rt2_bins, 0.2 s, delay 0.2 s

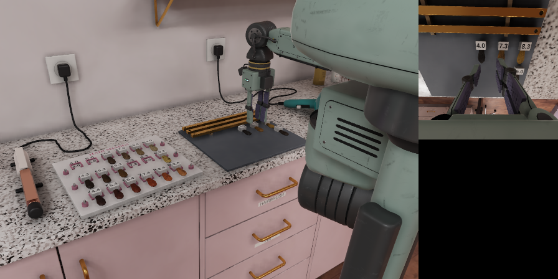R 706 -266 69, -1 1 -100, -4 -100 -1, 32. Base. Camera 0 416 476, 73 -52 -45, -58 -82 1

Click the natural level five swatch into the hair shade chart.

0 121 108 121 127 128 126 188 128 128 128
